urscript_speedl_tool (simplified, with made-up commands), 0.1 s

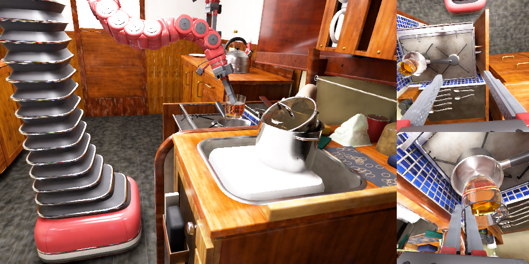R 148 247 925, 44 88 -18, 38 0 92, 5. L 55 29 1211, 0 100 0, -25 0 97, 80. Camera 1131, 2 39 92, 100 -5 0

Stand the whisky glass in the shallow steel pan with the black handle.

right: speedl(in_tool([0.066, -0.004, 0.130, 0.00, 0.00, 0.00]), a=5)
right: rq_move(255)
left: speedl(in_tool([0.000, 0.000, 0.000, 0.00, 0.00, 0.00]), a=5)
left: rq_move(0)
